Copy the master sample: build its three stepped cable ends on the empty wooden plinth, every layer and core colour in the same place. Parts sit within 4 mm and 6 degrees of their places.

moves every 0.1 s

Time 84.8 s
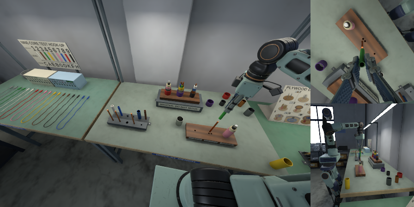C548 R595603334498600500441499419014e617548251 E510548

hold
hold
R499508500
R499516499
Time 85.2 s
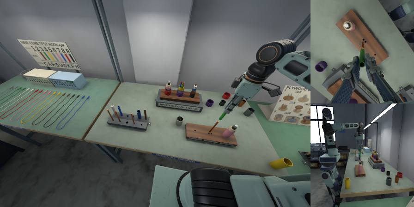C548 R595605334499600500441499419014e618548250 E510548

R499515499
R500510500501500500500
R500508500
R500508500
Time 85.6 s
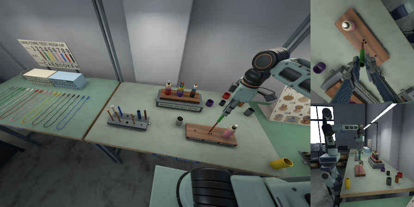C548 R595610333499600501441500419014e618550250 E510548

R500508500
R500507500
R500504500
hold
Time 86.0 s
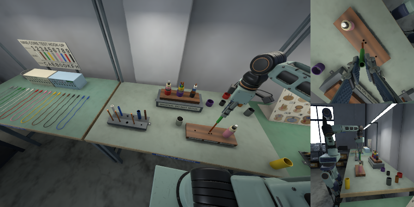C548 R594612333499600501441500419014e619551249 E510548

hold
R500512500e504509501
R500525500
R500531500
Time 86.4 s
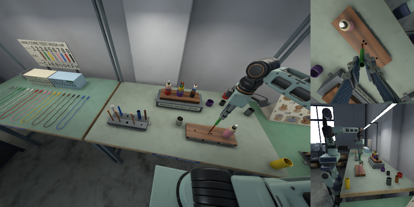C548 R594619334499600501441500419014e620554250 E510548

R500531500
R500531500e505513500
R500532500e506516501
R500531500e505514501
